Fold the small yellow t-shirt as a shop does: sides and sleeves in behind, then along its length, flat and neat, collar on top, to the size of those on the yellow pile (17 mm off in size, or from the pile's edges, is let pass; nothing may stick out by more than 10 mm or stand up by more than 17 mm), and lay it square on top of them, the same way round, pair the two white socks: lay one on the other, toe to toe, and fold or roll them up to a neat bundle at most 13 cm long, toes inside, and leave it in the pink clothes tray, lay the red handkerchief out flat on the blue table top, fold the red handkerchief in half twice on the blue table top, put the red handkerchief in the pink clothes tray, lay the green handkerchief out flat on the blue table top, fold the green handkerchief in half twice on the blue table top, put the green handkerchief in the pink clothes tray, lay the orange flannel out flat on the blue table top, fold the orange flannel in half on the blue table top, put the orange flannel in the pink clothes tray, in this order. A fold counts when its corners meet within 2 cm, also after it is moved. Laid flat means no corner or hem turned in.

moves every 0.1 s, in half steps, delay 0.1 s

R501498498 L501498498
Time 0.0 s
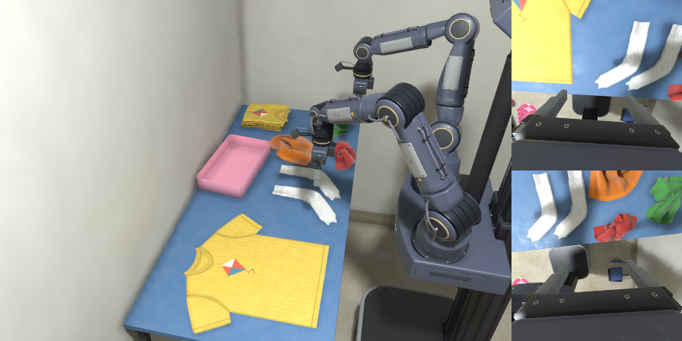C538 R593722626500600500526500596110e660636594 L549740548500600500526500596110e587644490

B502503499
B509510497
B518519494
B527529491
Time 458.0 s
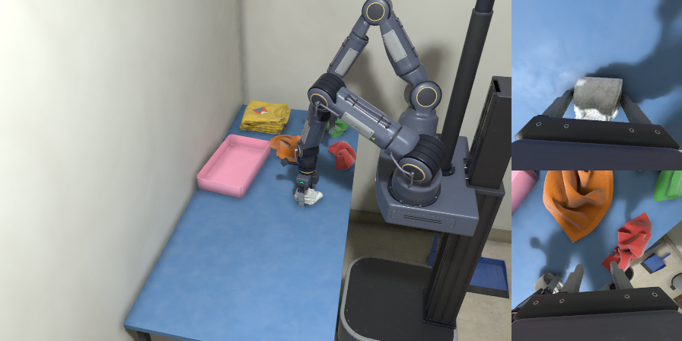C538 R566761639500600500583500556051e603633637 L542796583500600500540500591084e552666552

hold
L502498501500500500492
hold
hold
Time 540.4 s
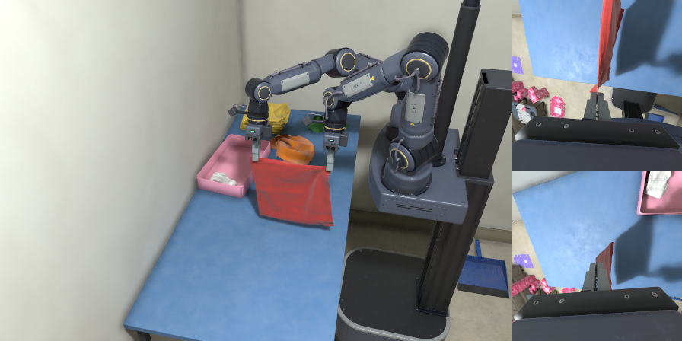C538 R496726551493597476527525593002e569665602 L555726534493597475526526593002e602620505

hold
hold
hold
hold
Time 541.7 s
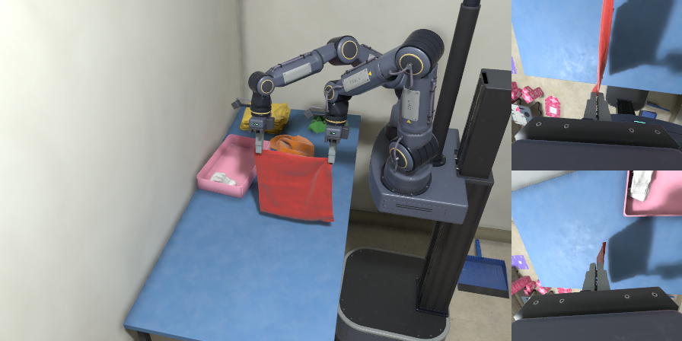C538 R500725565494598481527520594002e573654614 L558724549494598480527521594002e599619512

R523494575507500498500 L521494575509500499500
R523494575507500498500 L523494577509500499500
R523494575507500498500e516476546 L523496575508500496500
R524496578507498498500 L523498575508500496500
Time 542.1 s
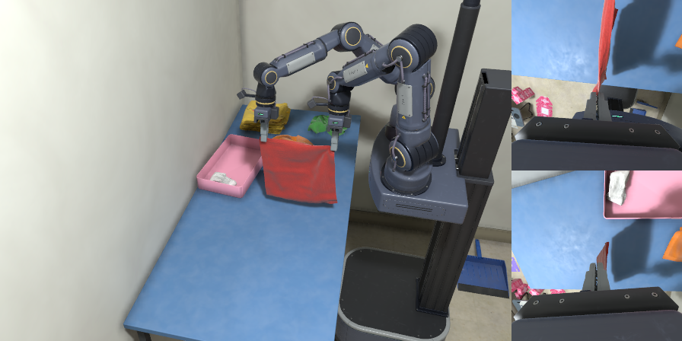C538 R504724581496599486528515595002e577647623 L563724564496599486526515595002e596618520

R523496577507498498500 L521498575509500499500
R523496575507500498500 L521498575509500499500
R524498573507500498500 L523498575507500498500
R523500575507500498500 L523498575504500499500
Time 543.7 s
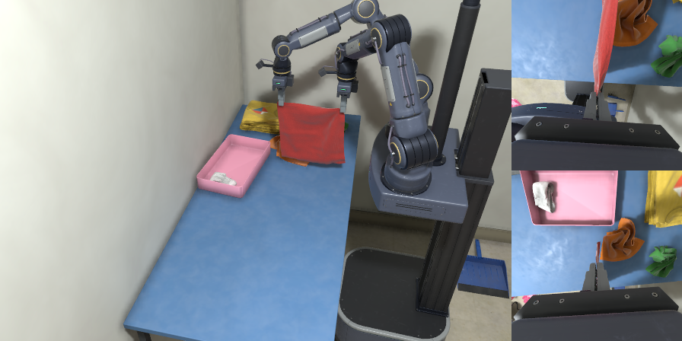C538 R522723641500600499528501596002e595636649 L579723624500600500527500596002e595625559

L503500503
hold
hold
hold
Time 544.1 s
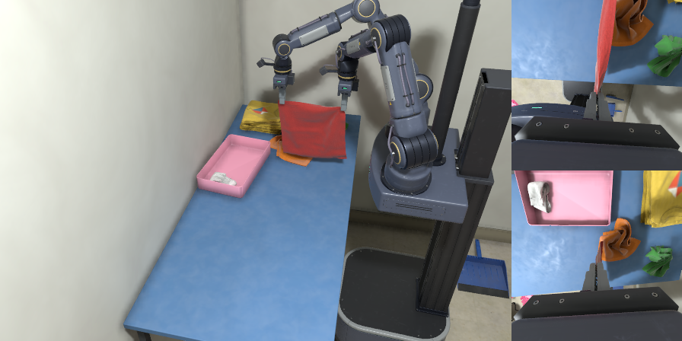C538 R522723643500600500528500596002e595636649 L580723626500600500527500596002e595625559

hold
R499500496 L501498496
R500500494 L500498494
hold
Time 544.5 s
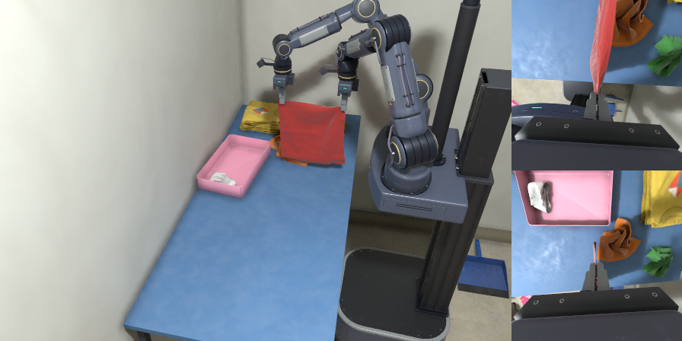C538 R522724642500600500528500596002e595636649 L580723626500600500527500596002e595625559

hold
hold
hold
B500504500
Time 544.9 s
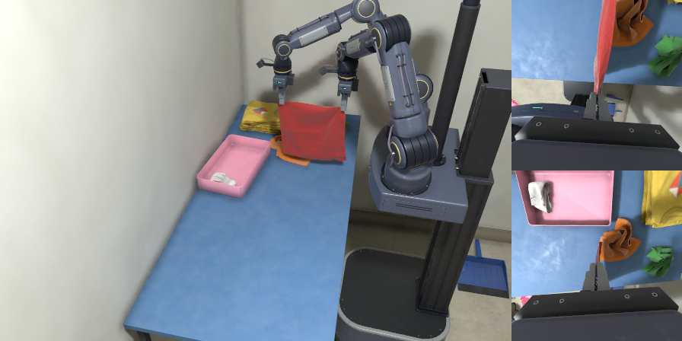C538 R522724642500600500528500596002e595636649 L580723625500600500527500596002e595625559

B502515500
B504530501
B505538501
B504537501
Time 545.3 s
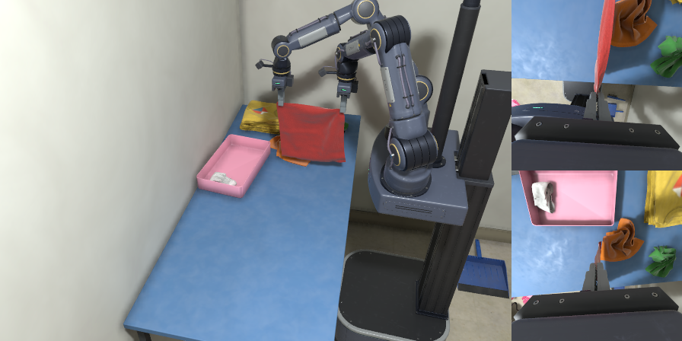C538 R519724635500600500527500596002e590636639 L576723618500600500527500596002e591625549

B503525500
L506500506
hold
hold
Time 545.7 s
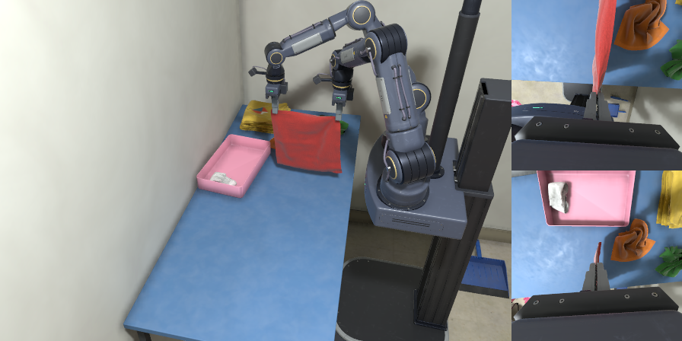C538 R515724626500600500527500596002e588636634 L573723610500600500527500596002e588625544

hold
hold
hold
hold
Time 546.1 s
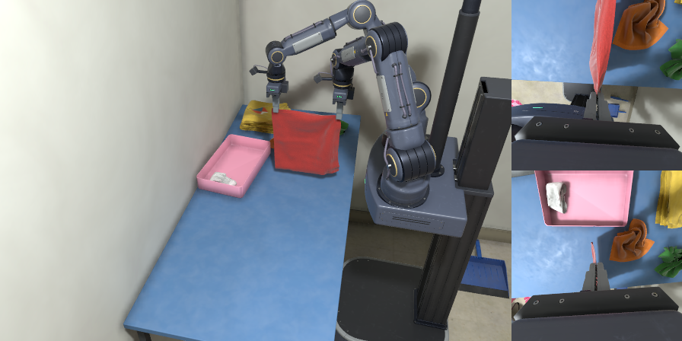C538 R515724626500600500527500596002e588636634 L573723610500600500527500596002e588625544

hold
hold
hold
hold
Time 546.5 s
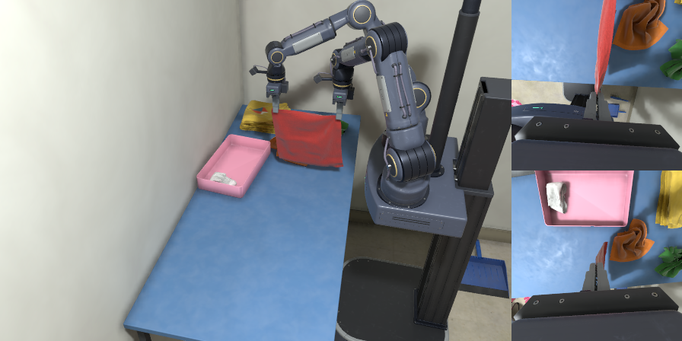C538 R515724626500600500527500596002e588636634 L573723610500600500527500596002e588625544

hold
hold
hold
R504506493 L504508493
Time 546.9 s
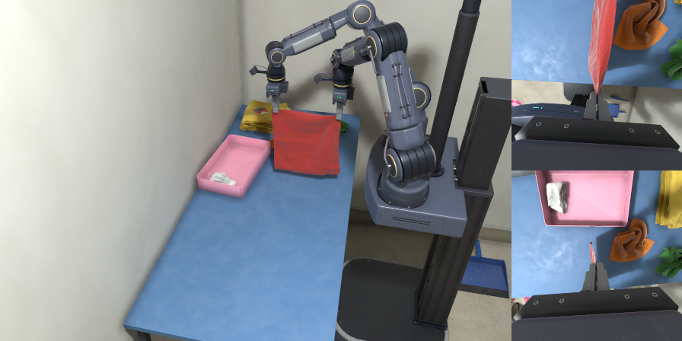C538 R515724626500600500527500596002e588636634 L573723610500600500527500596002e588625544

R506516489503500499500 L508518488503500499500
R508524482504500499500 L510526482504500499500
R505530474506500500500 L508532475506500500500
R499532466506500500500 L501534466507500498500
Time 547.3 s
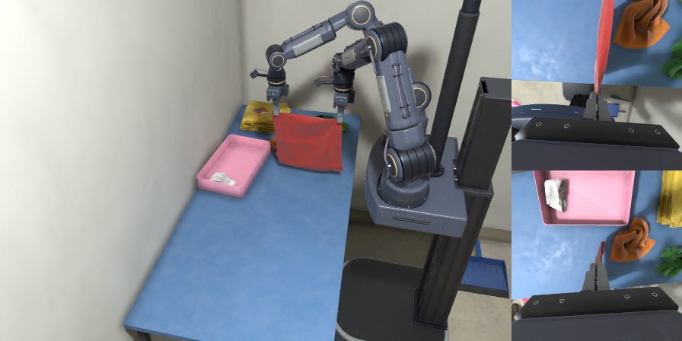C538 R516728624501600502527498596002e586637632 L574728608500600502527498596002e588625542

R493530459507500498500 L493532458507500498500
R489528456507500498500 L488528454507500498500
R489528452507500498500 L489528452507500498500
R489530452507500498500 L491530453507500498500
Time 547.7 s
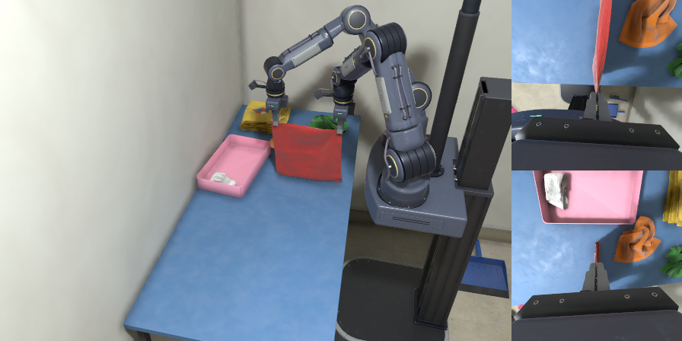C538 R514735616502600507527493596002e580640626 L572735599502600507527493596002e585624537

R490532454507500498500 L489532456505500497500
R489534456506500500500 L489534456504500499500
R489534458506500500500 L491534457504500499500
R491536457506500500500 L491536457507500498500
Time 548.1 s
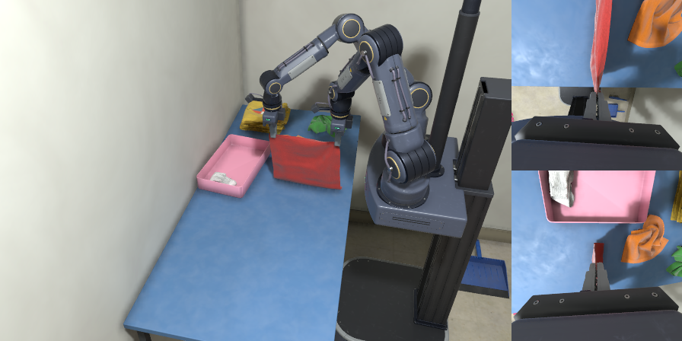C538 R512742606503599511527488595002e574644618 L570742590503599511527488596002e581624534

R491536459504500499500 L491536459
R491536459504500499500 L491538459504500499500
R490536461504500499500 L490538461504500499500
R492538461504498499500 L492538461504500499500
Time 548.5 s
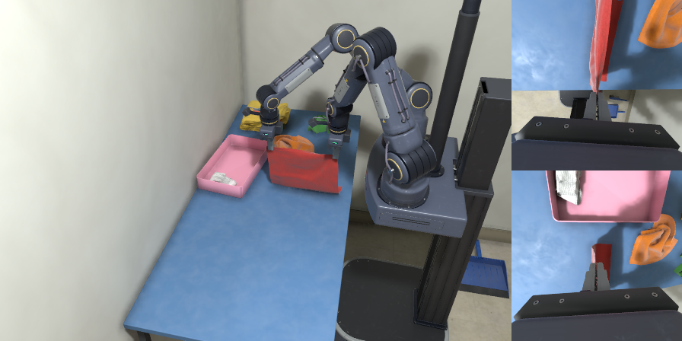C538 R509750597504599515527484595002e568650610 L567750581504599515527484595002e575626532

R491538463504500499500 L492538461504500499500
R491540463504500499500 L492540461504500499500
R491538463504500499500 L491538463504500499500
R491540463504500499500 L491540463504500499500
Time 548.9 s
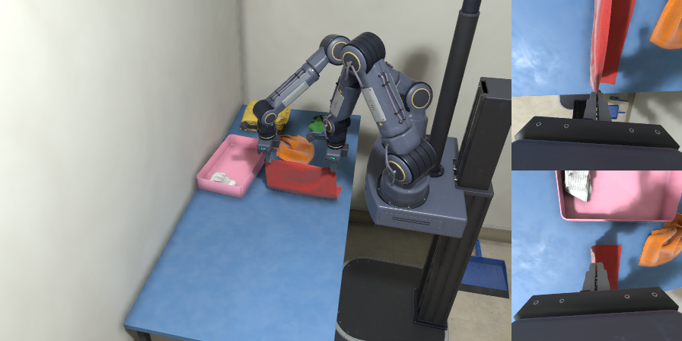C538 R507759590505598518527481594002e563657603 L565759573505598518527481594002e568630532

R492540461504500499500 L491540463504500499500
R492540461504500499500 L492542461504500499500
R491540463 L494540462503500499500
R491540463502500501500 L493540464503500499500
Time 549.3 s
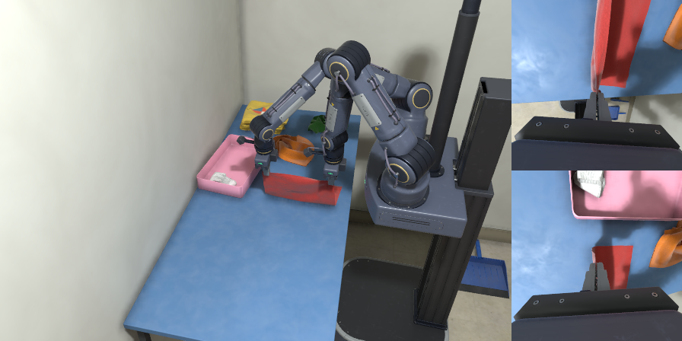C538 R504768581506597521527478594002e560666595 L563769564506597522527478594002e558636531

R491540463 L491540463
R491540463502500501500 L492540461
R491540463503500499500 L491542463502500501500
R493540464 L491542463
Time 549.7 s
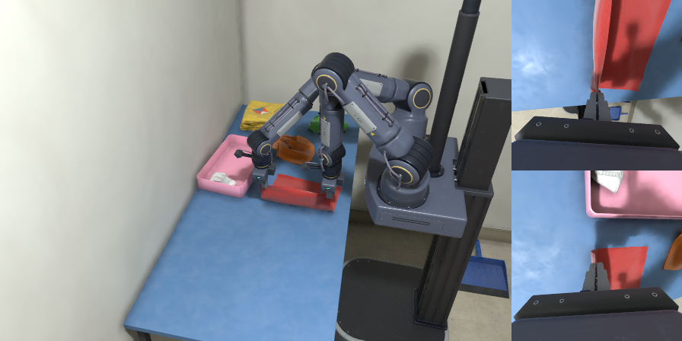C538 R502776574506597523527476593002e557677588 L561776557506597522527477593002e548644529

R493542466502500501500 L491542463503500499500
R493542466 L493542466
R493542466 L493542466
R494540468 L493540470
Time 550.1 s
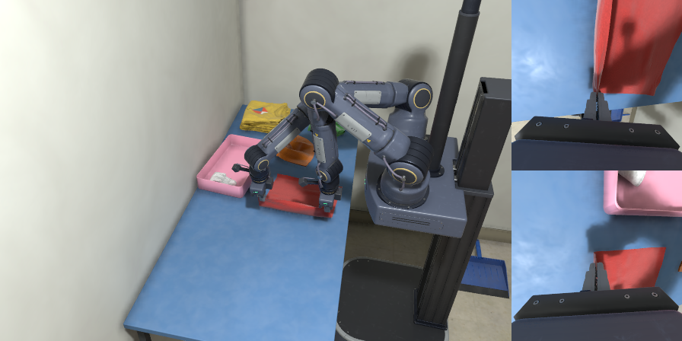C538 R500786566507597524527475593002e556689582 L558786549507597524527475593002e540654525

R494538473 L494536473
R496528480 L496528480
R498520487 L496520486
R500508494 L500510494
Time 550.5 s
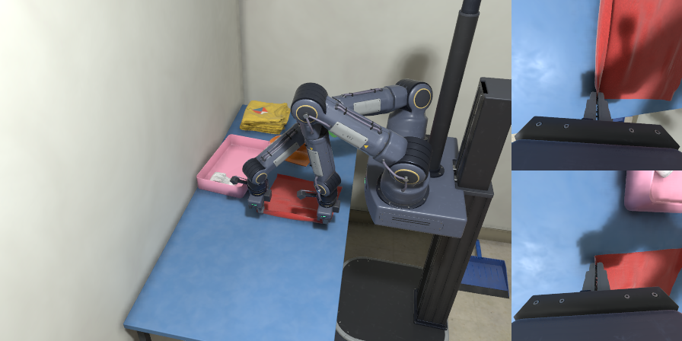C538 R499793561506597524527475593002e557700578 L557793544507597524526475593002e535661523

hold
R502498501
hold
hold
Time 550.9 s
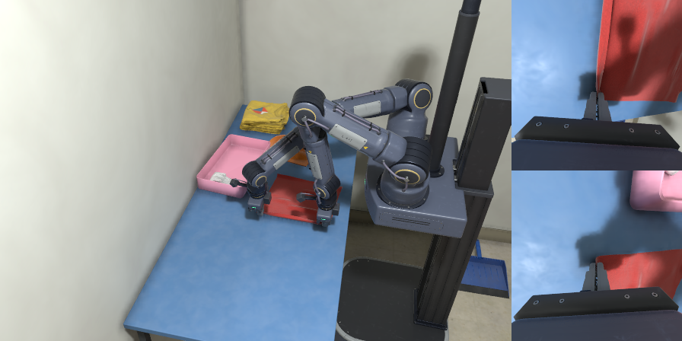C538 R498794560506597524527475593002e557701578 L557794543507597524527475593002e535661523

hold
R503498505
L503500505
hold
hold
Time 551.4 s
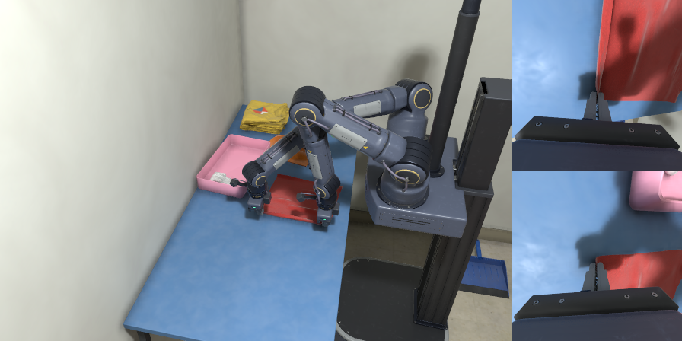C538 R498794560506597524527476593002e557700578 L557794544507597524526475593002e535661524

hold
R503498499500500500510 L501498498500500500510
R502498494500500500522 L500498494499500502522
R500498487496500501500 L498498489495500503500
R499498483491500503528 L497500484489500502528
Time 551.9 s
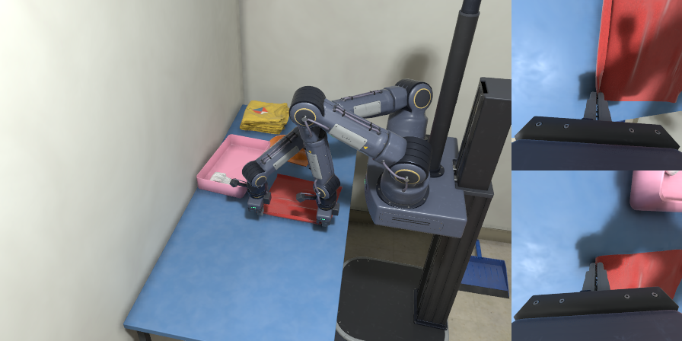C538 R498794559506597523527476593002e557701578 L556794543506597523527476593002e535661524

R496498482486500504500 L496500482486500504500
R496498480486500504532 L497500478486500504518
R495498477486500504500 L496498475486500504500
R495496477486500504512 L496498475486500504500
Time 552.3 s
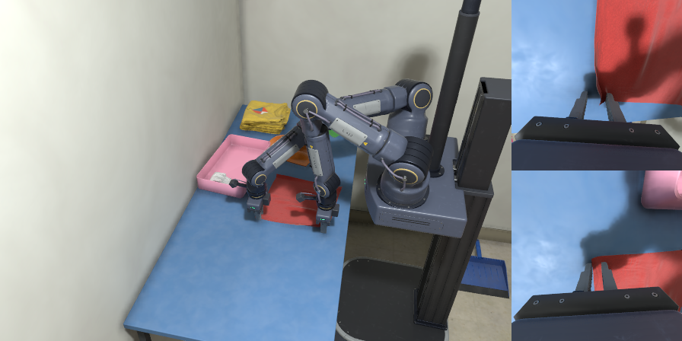C538 R497794555504599514527485595032e556699579 L555794538504599514527485595034e538659532

R496496480486500504500 L496496480486500504500
R498492482488500504500 L497494484488500504500
R501488492491500503500 L499488491491500503500
R503484499493500502500 L501484498493500502503
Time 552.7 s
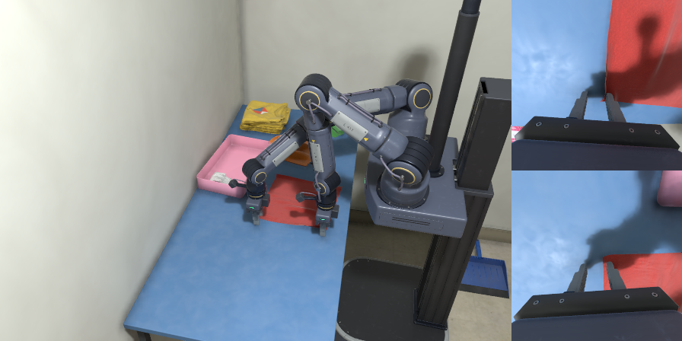C538 R496793550501600505528495596036e556697581 L554793534502600505528495596034e541657539

R501480503495500503500 L501480503495500503500
R503476503496500501500 L501478503
R503476503496500501500 L503476503496500501500
R503476503 L503476503496500501500
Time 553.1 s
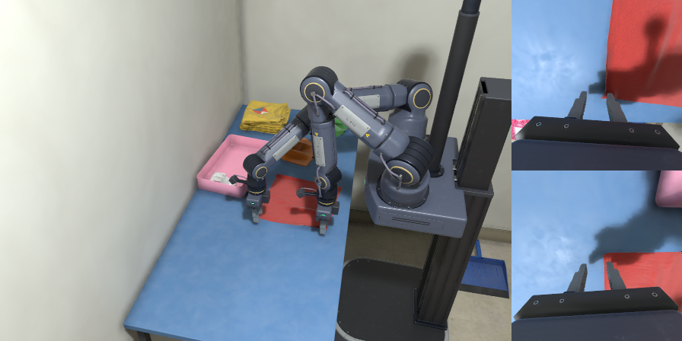C538 R496789551501600501528499596036e555691584 L554789534500600502527498596037e546652540

R504476506 L503478505
R504478506 L503480505
R504480506 L503480505
R504480506 L504478506
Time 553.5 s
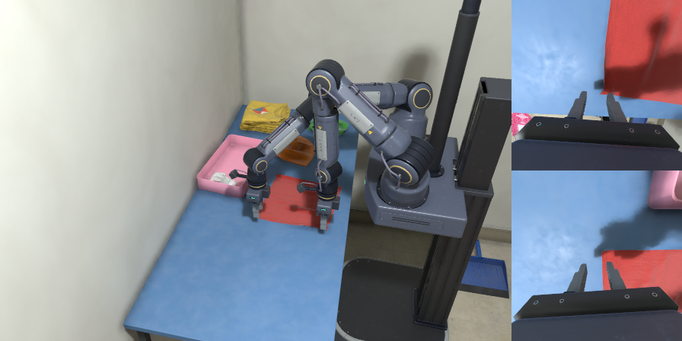C538 R496785552500600501528499596036e556687585 L554785535500600500527500596037e549648540

R503478505499500502500 L504478506
R504480506 L504480506
R504478508 L504480508
R504480508 L504482508
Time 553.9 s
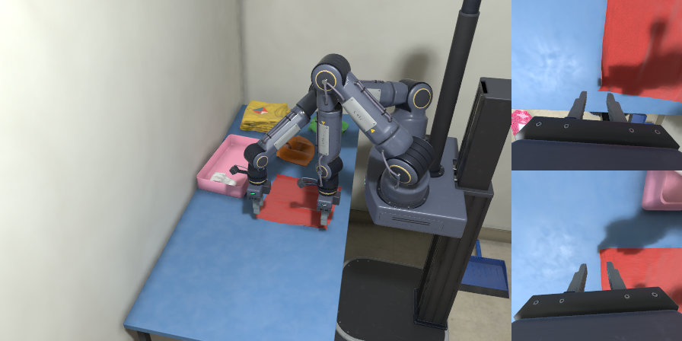C538 R497780553500600500528500596036e556682587 L555780536500600500527500596037e553643538

R504480508 L502482507
R504482508 L504484506
R504486506 L503486505
R503490505 L503490505
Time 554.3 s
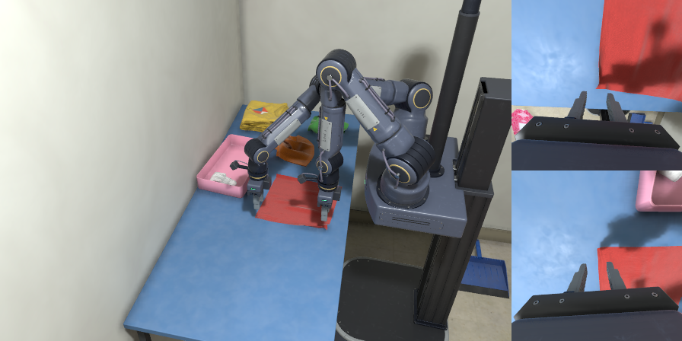C538 R497777554500600500528500596036e557679588 L555777538500600500527500596037e556640537

hold
R502498501
L502498501
hold
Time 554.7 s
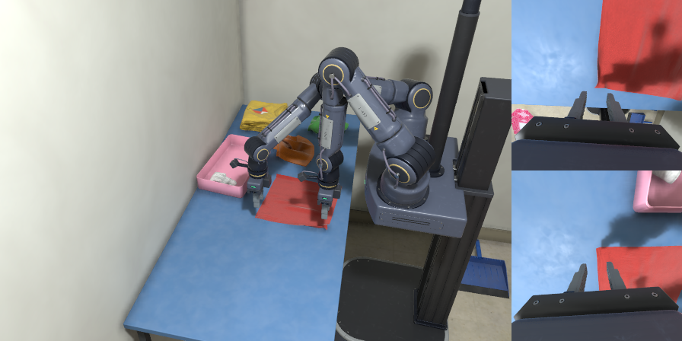C538 R497776554500600500528500596036e557679588 L555776538500600500527500596037e556639537

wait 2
L501504503
L502510507
L501516511
L499520515
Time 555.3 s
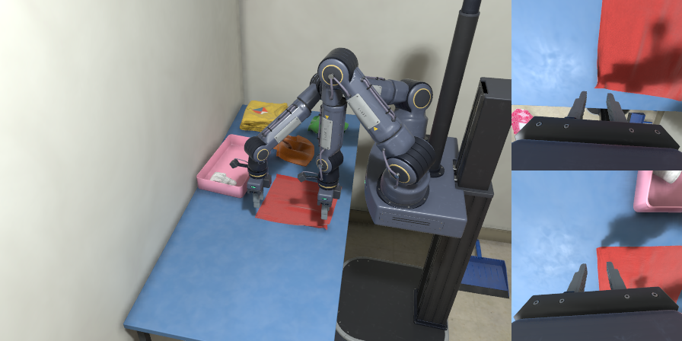C538 R497776554500600500528500596036e557679588 L555778539500600500527500596037e555641539

L499524515
L500526513
L499526510
L500526506
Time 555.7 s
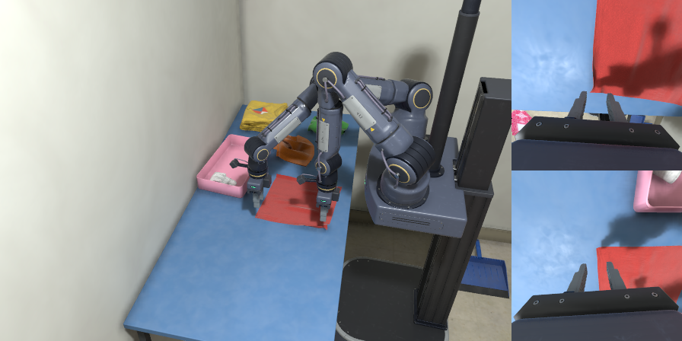C538 R497776554500600500528500596036e557679588 L554784542500600500527500596037e552647544

L501526504
L501526504
L501528503
L501530498
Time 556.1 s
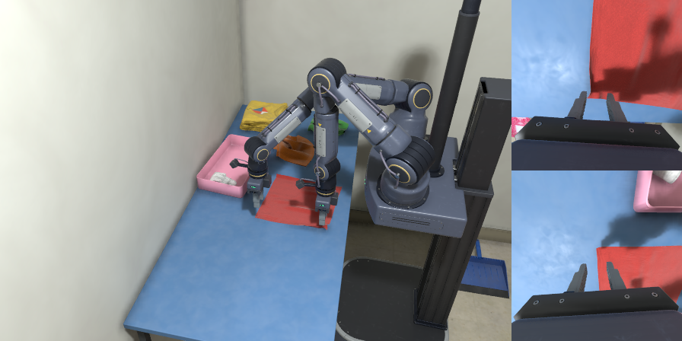C538 R497776554500600500528500596036e557679588 L554789543500600500527500596037e549653548

L499528496
L499524491
L499514485
L495504477
